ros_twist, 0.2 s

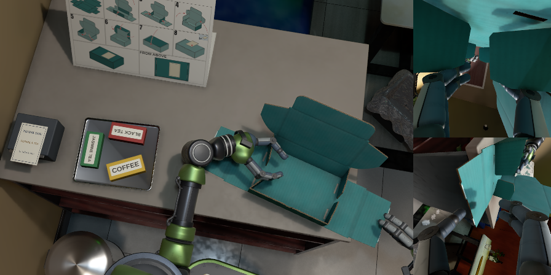R 452 -289 28, 42 82 -38, 4 40 91, 59, tips 0 -39 146, 12 38 147, -12 38 146. L 502 47 79, -5 -97 -24, 100 -3 -8, 40, tips 0 28 145, 12 -29 147, -12 -28 147. Base. Camera 134 137 1365, 28 9 -96, 33 -94 0

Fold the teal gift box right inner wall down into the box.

right_twist: {linear: {x: 0.007, y: 0.075, z: 0.002}, angular: {x: 0.00, y: 0.00, z: 0.00}}
right_gripper: {position: 0.060}
right_thumb: {thumb_x: 0.000, thumb_y: 0.000, thumb_z: 0.000}
right_index: {index_x: 0.000, index_y: 0.000, index_z: 0.000}
right_middle: {middle_x: 0.000, middle_y: 0.000, middle_z: 0.000}
left_twist: {linear: {x: 0.000, y: 0.000, z: 0.000}, angular: {x: 0.00, y: 0.00, z: 0.00}}
left_gripper: {position: 0.044}
left_thumb: {thumb_x: 0.000, thumb_y: 0.000, thumb_z: 0.000}
left_index: {index_x: 0.000, index_y: 0.000, index_z: 0.000}
left_middle: {middle_x: 0.000, middle_y: 0.000, middle_z: 0.000}
cmd_vel: {linear: {x: 0.000, y: 0.000}, angular: {z: 0.00}}
